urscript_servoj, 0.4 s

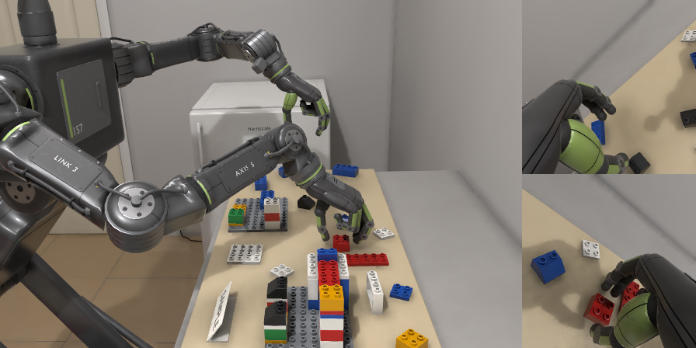R joints 60 10 -58 74 27 -75 46, 627 -14 841, 0 2 -100, 99 10 0, 44, tips 15 17 124, 24 76 125, 6 76 125, -10 40 66, -22 39 60. L joints 96 63 -91 115 63 -70 57, 519 267 971, 1 0 -100, -100 -1 -1, 52, tips 15 -13 124, 24 -80 125, 6 -80 126, -10 -40 66, -21 -39 59. Torso joints 379. Base. Camera 680 -878 1312, -22 91 -36, 98 22 -5
servoj([1.0415, 0.1799, -1.0188, 1.2984, 0.4797, -1.3167, 0.8019]) # right
rq_move(139) # right
set_thumb([0.015, 0.017, 0.124]) # right
set_index([0.024, 0.076, 0.125]) # right
set_middle([0.006, 0.076, 0.125]) # right
set_ring([-0.010, 0.040, 0.066]) # right
set_little([-0.022, 0.039, 0.060]) # right
servoj([1.6725, 1.1081, -1.5811, 2.0005, 1.1019, -1.2287, 0.9884]) # left
rq_move(117) # left
set_thumb([0.015, -0.013, 0.124]) # left
set_index([0.024, -0.080, 0.125]) # left
set_middle([0.006, -0.080, 0.126]) # left
set_ring([-0.010, -0.040, 0.066]) # left
set_little([-0.021, -0.039, 0.059]) # left
set_torso([0.379])
set_base([0.000, 0.000, 0.0000])

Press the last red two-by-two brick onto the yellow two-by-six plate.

servoj([1.0287, 0.1784, -1.0222, 1.2865, 0.4687, -1.2961, 0.8025]) # right
rq_move(169) # right
set_thumb([0.015, 0.023, 0.124]) # right
set_index([0.024, 0.068, 0.125]) # right
set_middle([0.006, 0.070, 0.125]) # right
set_little([-0.021, 0.039, 0.059]) # right
set_index([0.024, -0.081, 0.125]) # left
set_base([0.000, 0.000, -0.0002])
